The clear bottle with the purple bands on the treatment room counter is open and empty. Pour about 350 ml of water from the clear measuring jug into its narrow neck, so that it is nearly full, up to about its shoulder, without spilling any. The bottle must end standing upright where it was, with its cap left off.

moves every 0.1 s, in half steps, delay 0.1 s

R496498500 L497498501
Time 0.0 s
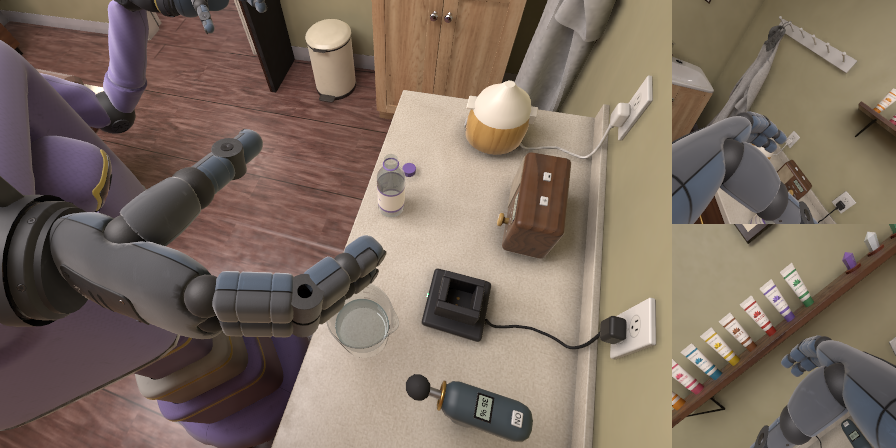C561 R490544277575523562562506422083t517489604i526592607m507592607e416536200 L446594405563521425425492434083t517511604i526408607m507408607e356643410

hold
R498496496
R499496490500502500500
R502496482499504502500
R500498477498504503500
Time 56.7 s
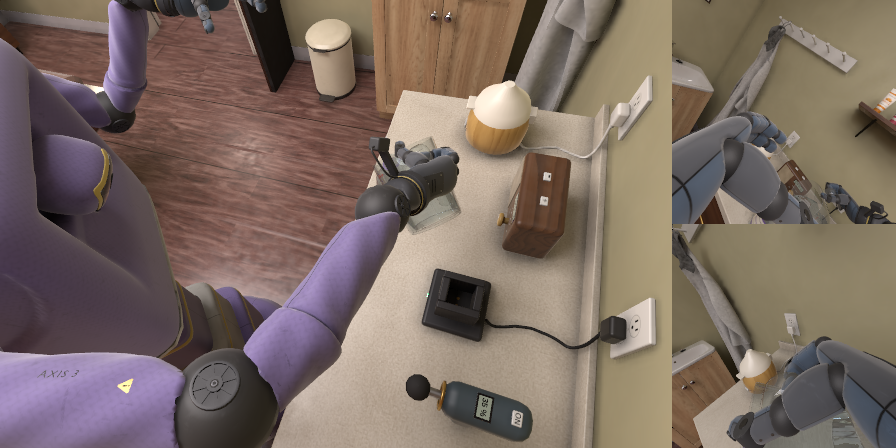C561 R524635352493560579600503506015t540496602i526527568m507527568e464589255 L446594406563521425425492434083t517511604i526408607m507408607e356643410

hold
hold
hold
hold
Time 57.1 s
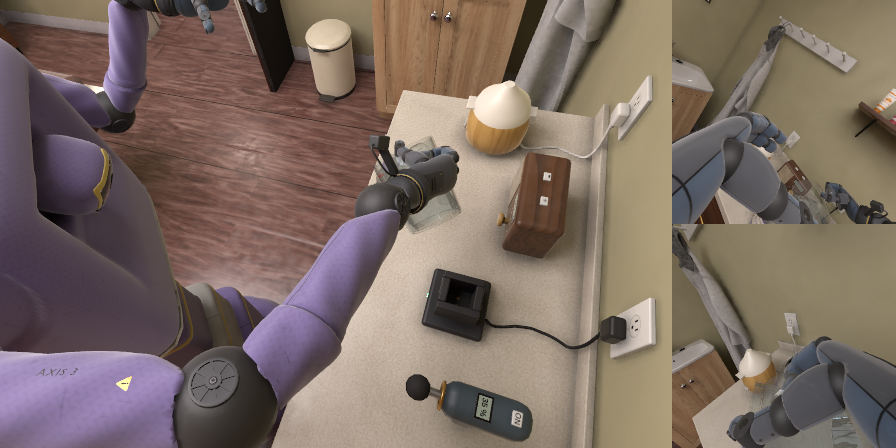C561 R524635352493561579600503506015t540496602i526527568m507527568e464588256 L446594406563521425425492434083t517511604i526408607m507408607e356643410

R494494499498500499500
hold
hold
hold
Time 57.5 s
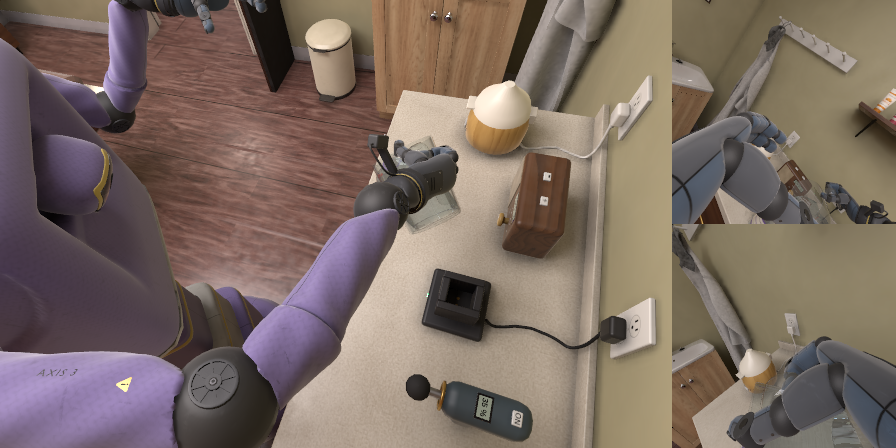C561 R524635353493561579600503506015t540496602i526527568m507527568e464588256 L446594405563521425425492434083t517511604i526408607m507408607e356643410

R496494500498500499500
hold
hold
hold
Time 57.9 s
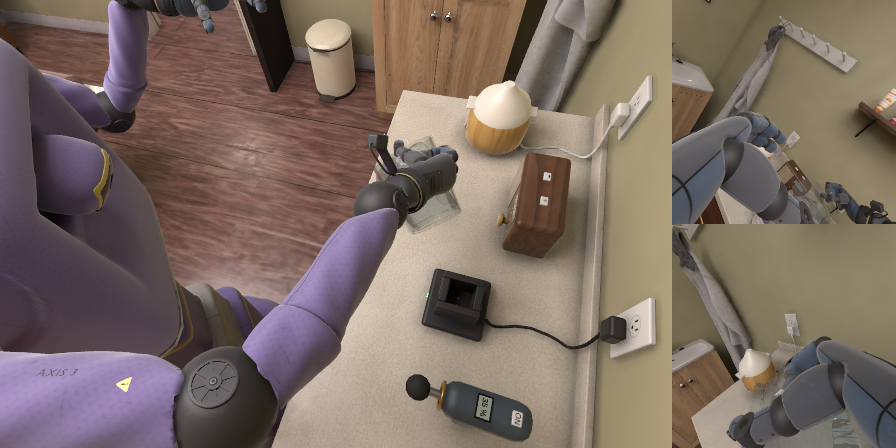C561 R524635353494562579600502506015t540496602i526527568m507527568e464588256 L446594405563521425425492434083t517511604i526408607m507408607e356643410

R496494500498500499500
hold
hold
hold
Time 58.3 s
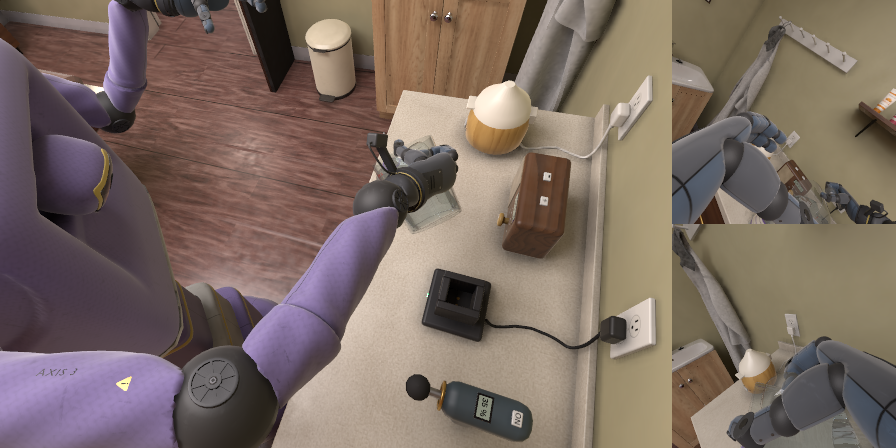C561 R524634353494562578600502506015t540496602i526527568m507527568e464588256 L446594405563521425425492434083t517511604i526408607m507408607e356643410

R494494499497500501500
hold
hold
hold
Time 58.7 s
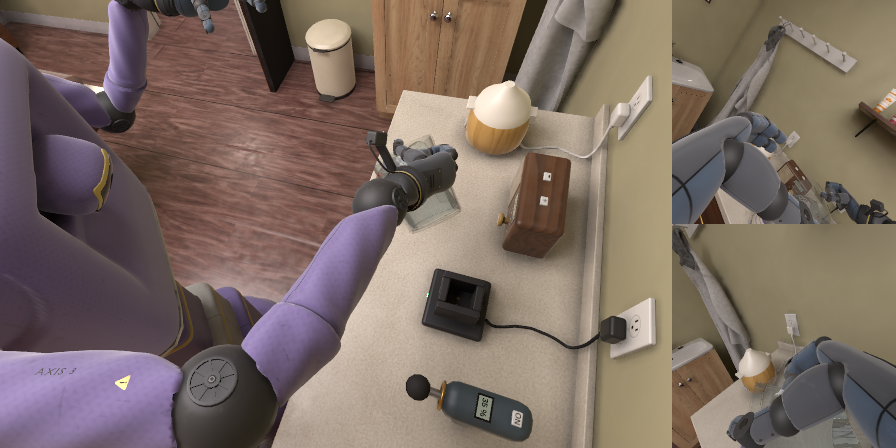C561 R523634353494563578600502506015t540496602i526527568m507527568e464587256 L446594405563521425425492434083t517511604i526408607m507408607e356643410

R496496500498500499500
hold
hold
hold
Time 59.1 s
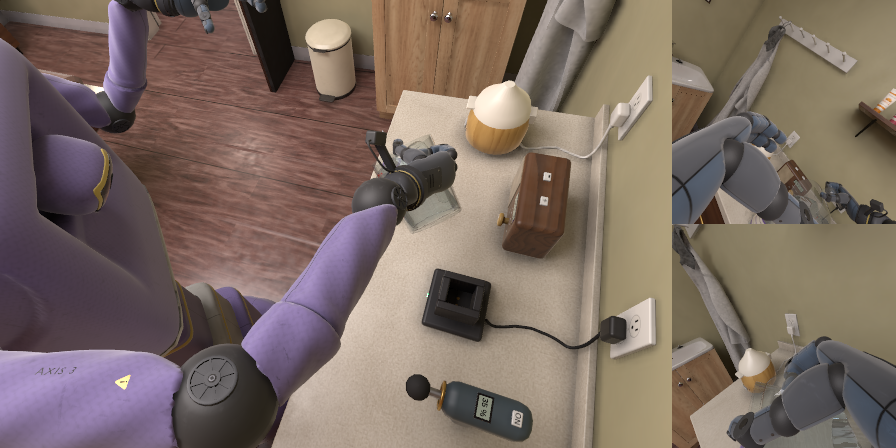C561 R523634353494563577600502506015t540496602i526527568m507527568e464587256 L446594406563521425425492434083t517511604i526408607m507408607e356643410

R496494500498500499500
hold
hold
hold
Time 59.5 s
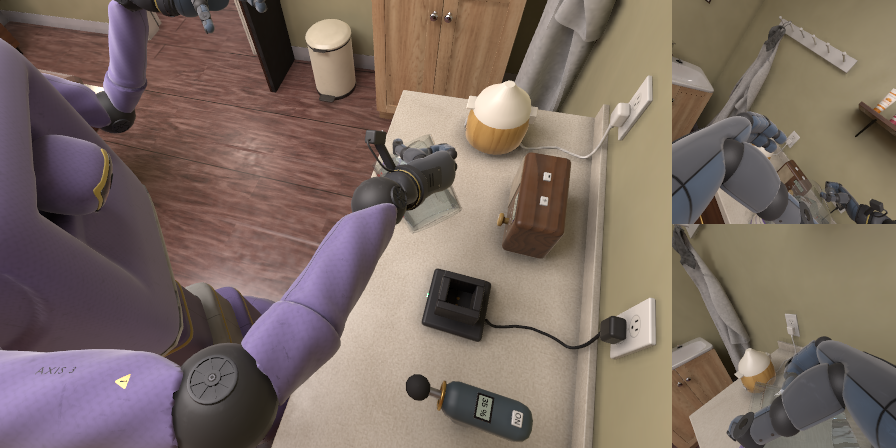C561 R523634353494563577600502506015t540496602i526527568m507527568e464587256 L446594405563521425425492434083t517511604i526408607m507408607e356643410

hold
R495494497498500499500
R494494499
hold
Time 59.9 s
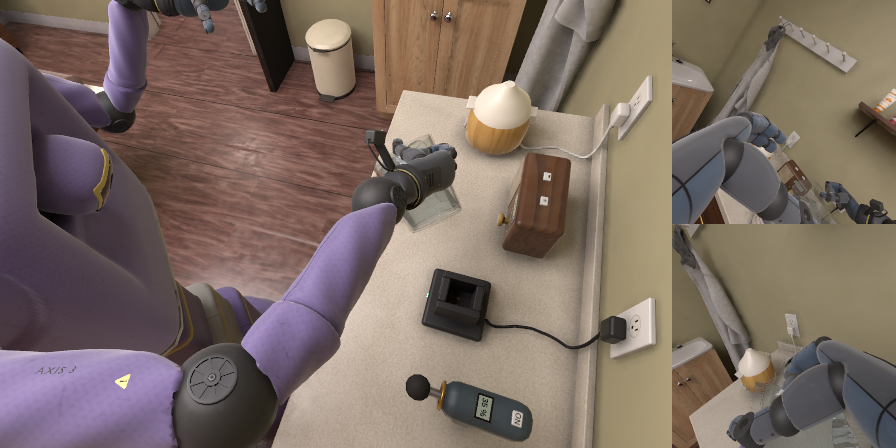C561 R523634353494564577600501506015t540496602i526527568m507527568e464587256 L446594406563521425425492434083t517511604i526408607m507408607e356643410

R496496500497500501500
hold
R496494500
hold
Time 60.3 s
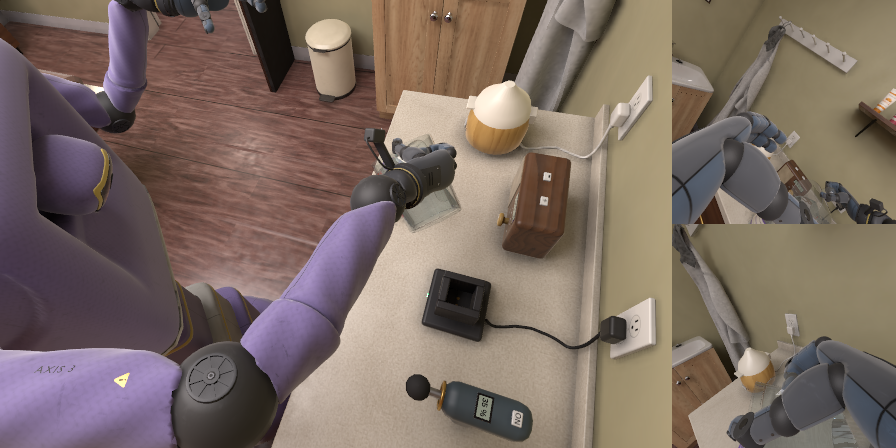C561 R523634353494564576600502506015t540496602i526527568m507527568e464587256 L446594406563521425425492434083t517511604i526408607m507408607e356643410

hold
R497494498498500499500
hold
R496494500
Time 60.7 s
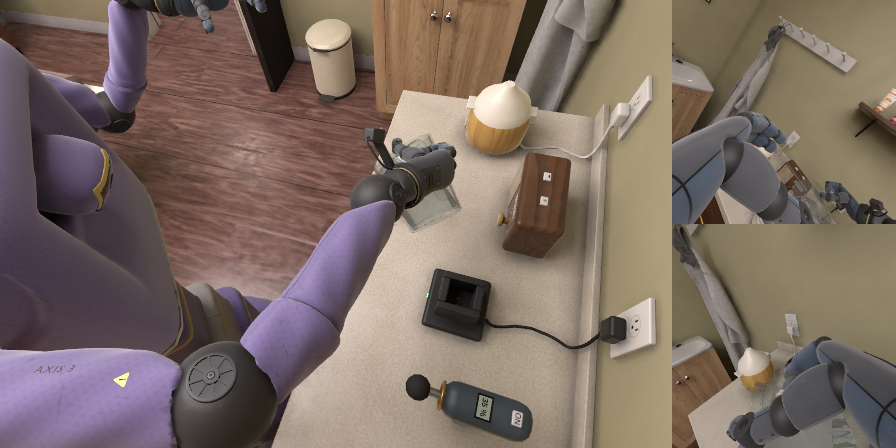C561 R523634353494565576600501506015t540496602i526527568m507527568e464586257 L446594405563521425425492434083t517511604i526408607m507408607e356643410

hold
R496494500498500499500
hold
R494494499
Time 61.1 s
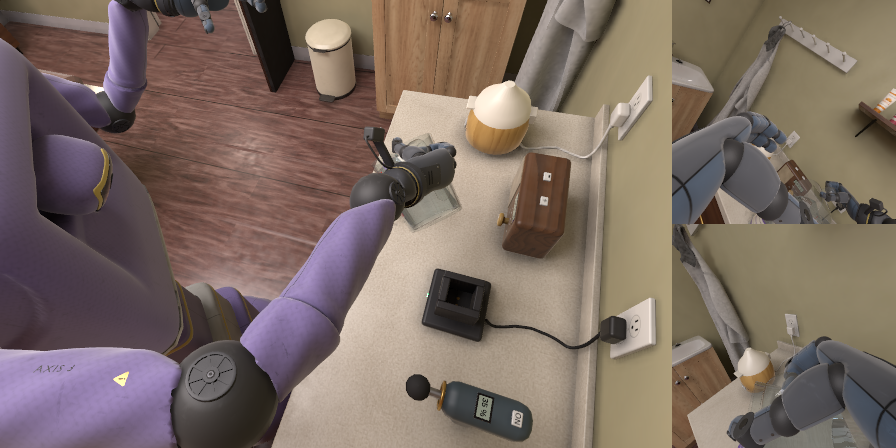C561 R523634354495565576600501506015t540496602i526527568m507527568e464586257 L446594406563521425425492434083t517511604i526408607m507408607e356643410

hold
hold
hold
hold
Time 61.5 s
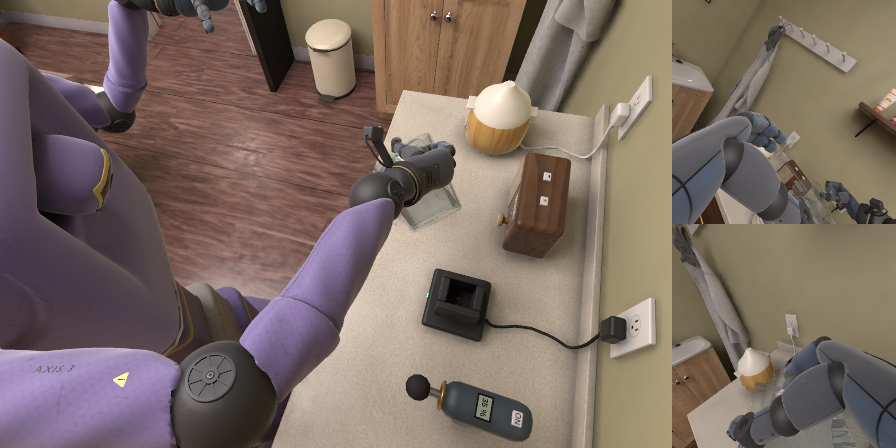C561 R523634354495565576600501506015t540496602i526527568m507527568e464586257 L446594405563521425425492434083t517511604i526408607m507408607e356643410

hold
R496494500498500499500
hold
hold
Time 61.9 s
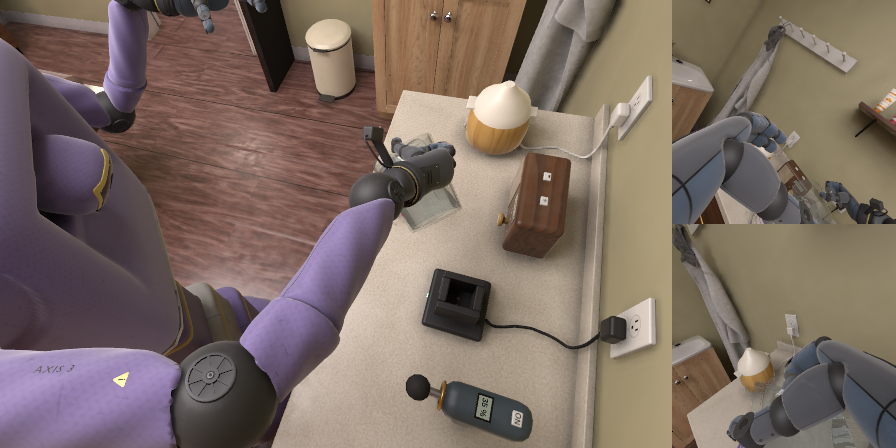C561 R523634354495565576600501506015t540496602i526527568m507527568e464586257 L446594405563521425425492434083t517511604i526408607m507408607e356643410

R497496498
hold
hold
hold
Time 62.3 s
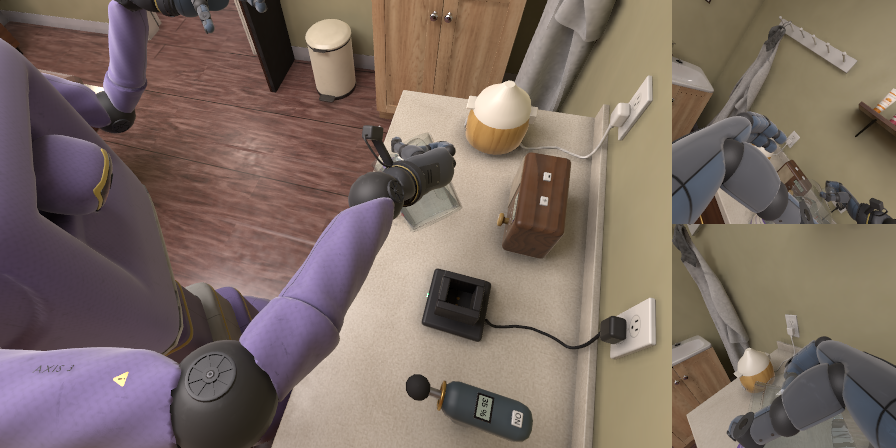C561 R523634354495565576600500506015t540496602i526527568m507527568e464586257 L446594405563521425425492434083t517511604i526408607m507408607e356643410

hold
hold
hold
R496494500497500501500
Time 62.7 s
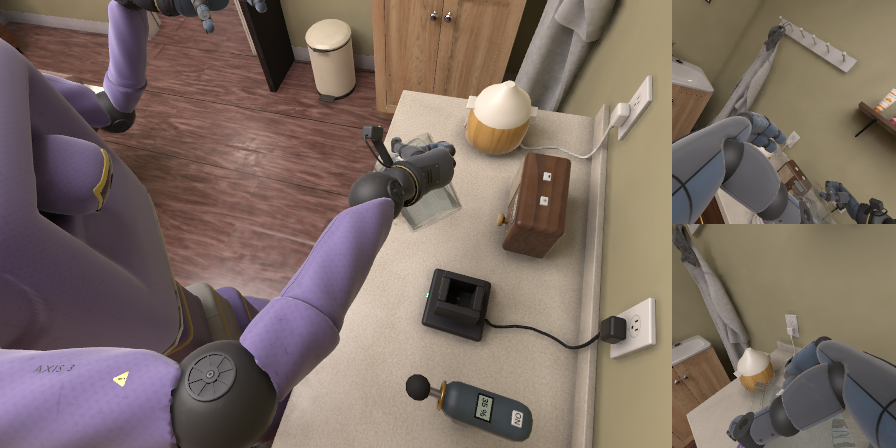C561 R523634354495565576600500506015t540496602i526527568m507527568e464586257 L446594406563521425425492434083t517511604i526408607m507408607e356643410

hold
R497494501497500501500
hold
R497494498497502501500
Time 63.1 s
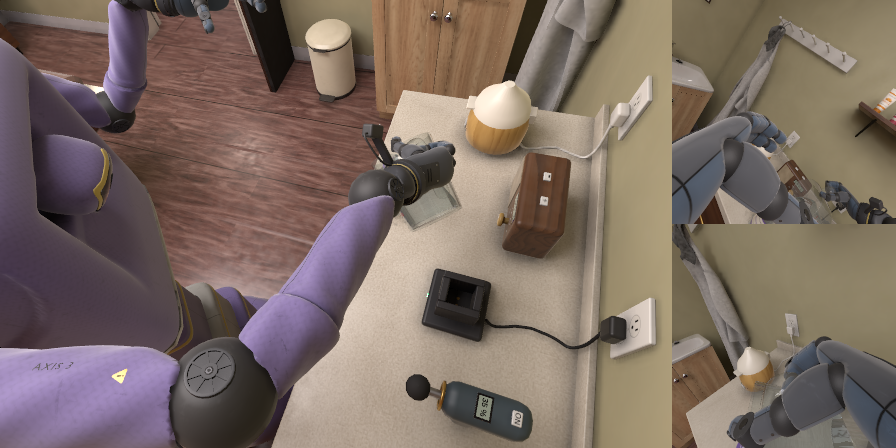C561 R523633354494566575600501506015t540496602i526527568m507527568e465585258 L446594406563521425425492434083t517511604i526408607m507408607e356643410

R497496498
R496494500497500501500
hold
hold
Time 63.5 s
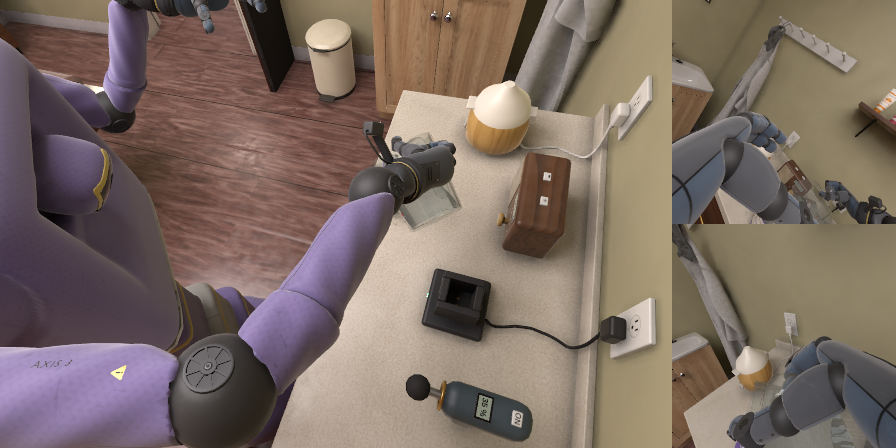C561 R523633354495567574600502506015t540496602i526527568m507527568e465584258 L446594405563521425425492434083t517511604i526408607m507408607e356643410

hold
hold
hold
R496494500498500499500
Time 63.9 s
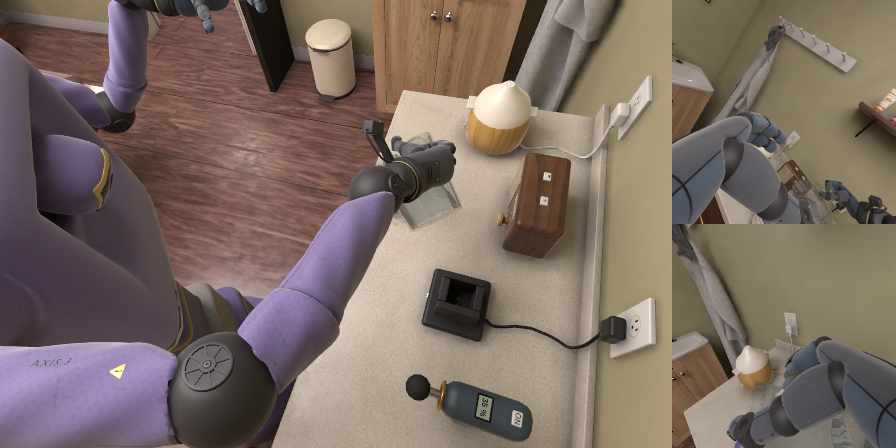C561 R523633354494567574600502506015t540496602i526527568m507527568e465584258 L446594406563521425425492434083t517511604i526408607m507408607e356643410

hold
hold
hold
hold
